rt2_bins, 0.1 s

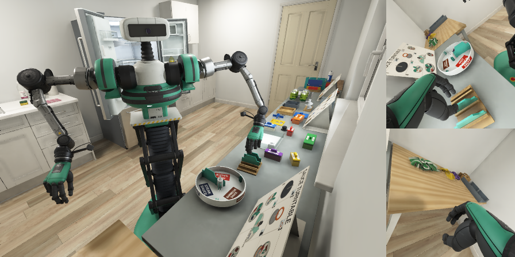R 350 -404 136, 18 -3 -98, 97 -17 18, 29, tips 15 25 124, 23 69 125, 7 69 126, -10 40 66, -22 39 60. L 263 480 119, 1 1 -100, -64 76 0, 22, tips 15 -28 125, 24 -65 126, 6 -65 126, -10 -40 66, -22 -39 59. Base. Camera 1007 -52 674, -87 24 -43, 28 96 -4

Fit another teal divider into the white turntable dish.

0 128 128 128 128 128 128 178 128 128 128 128 128 128 128 128 128 128 128 128 128 128 128 128 128 128 128 128 128 197 128 128 128 128 128 128 128 128 128 128 128 128 128 128 128 128 128 128
